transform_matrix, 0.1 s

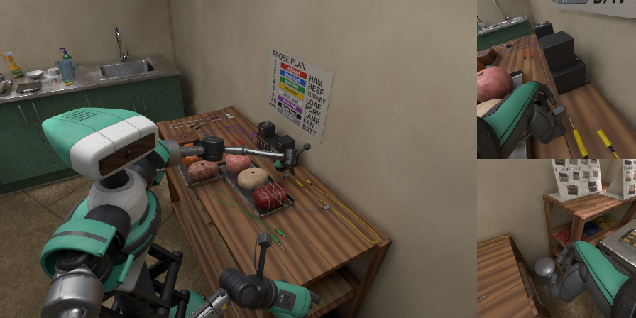R 538 -213 239, 18 56 -81, 94 -35 -3, 11, tips 18 28 106, 18 66 107, 6 44 74, -10 40 66, -21 39 60. L 611 518 50, 35 20 -92, 50 -86 1, 12, tips 17 -28 106, 18 -66 108, 6 -43 74, -10 -40 66, -21 -39 59. Base. Camera 419 -602 905, -4 82 -57, 100 5 0
right matrix: 0.299 0.937 0.182 0.538 0.752 -0.349 0.560 -0.213 0.588 -0.030 -0.808 0.239; gripper: 0.011; thumb: 0.018 0.028 0.106; index: 0.018 0.066 0.107; middle: 0.006 0.044 0.074; ring: -0.010 0.040 0.066; little: -0.021 0.039 0.060
left matrix: 0.791 0.503 0.347 0.611 0.463 -0.864 0.197 0.518 0.399 0.005 -0.917 0.050; gripper: 0.012; thumb: 0.017 -0.028 0.106; index: 0.018 -0.066 0.108; middle: 0.006 -0.043 0.074; ring: -0.010 -0.040 0.066; little: -0.021 -0.039 0.059
base: 0.000 0.000 0.000

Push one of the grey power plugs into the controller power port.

right matrix: 0.299 0.937 0.182 0.537 0.751 -0.349 0.560 -0.213 0.588 -0.030 -0.808 0.239; ring: -0.010 0.041 0.066
left matrix: 0.791 0.503 0.349 0.610 0.463 -0.864 0.196 0.518 0.401 0.006 -0.916 0.032; middle: 0.006 -0.044 0.074; ring: -0.010 -0.040 0.065; little: -0.021 -0.039 0.060
